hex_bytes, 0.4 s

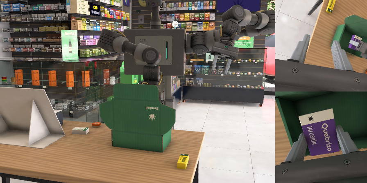R 50 372 1320, -6 97 -22, -96 1 29, 57. L 359 153 1303, -31 85 -43, -95 -27 17, 45. Base. Camera 494, 0 18 98, 100 1 0

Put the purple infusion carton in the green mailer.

73A7CBB887E67E582F83E80080080080080080097F800800800
